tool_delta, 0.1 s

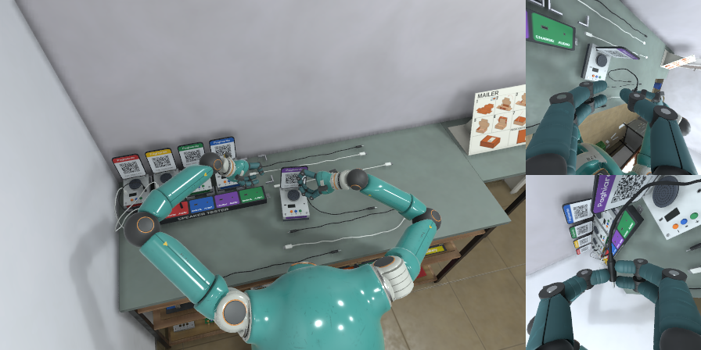R 124 1143 797, -78 55 29, 40 80 -44, 6, tips 0 -13 129, 12 10 130, -12 10 130. L -32 1083 796, 61 73 32, 67 -69 27, 17, tips 0 18 145, 12 -17 147, -12 -17 147. Base. Camera 1388, -1 80 59, 100 1 0

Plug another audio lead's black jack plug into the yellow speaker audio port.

R500501500500500455494t500504498i500497498m500497498 L490511509500500500501t500500500i500499500m500500500 B500500500
